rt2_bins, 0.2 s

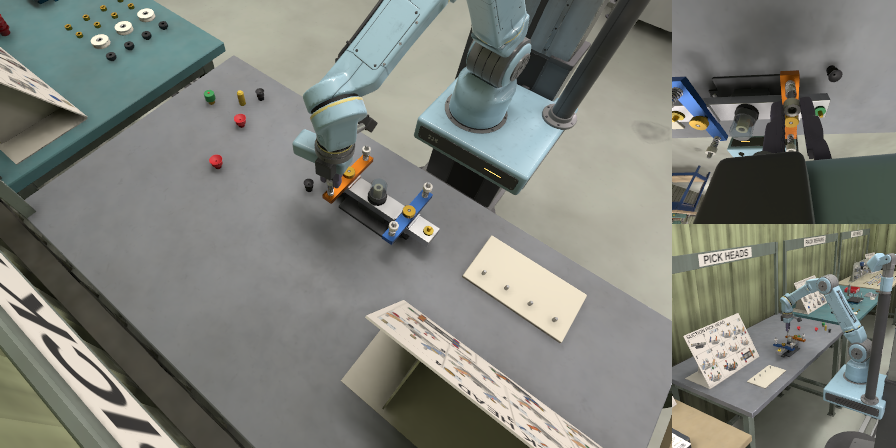R 577 -72 123, 0 0 -100, 17 -99 0, 16. Base. Camera 951 228 775, -40 -31 -86, -63 78 1

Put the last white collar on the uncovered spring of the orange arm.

0 128 128 122 128 128 128 255 128 128 128
